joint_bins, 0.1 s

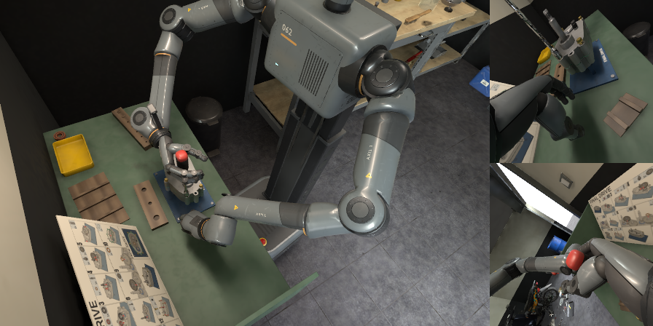R joints 41 54 -74 90 -10 47 159, 458 9 1137, -64 77 2, 75 62 -22, 27, tips 17 25 124, 26 69 125, 6 68 125, -15 69 121. L joints 52 47 -86 90 87 -26 -33, 513 71 880, 0 0 -100, -22 97 0, 58, tips 16 -9 124, 27 -84 125, 6 -84 125, -13 -40 67. Torso joints 843. Base. Camera 698 392 1807, -42 -39 -82, -77 62 10

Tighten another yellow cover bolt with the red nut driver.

129 128 127 128 128 129 129 45 128 129 128 128 126 128 128 127 128 128 128 128 128 128 128 128 128 128 128 154 128 128 128 128 128 128 128 128 128 128 128 128 128 128 128 128
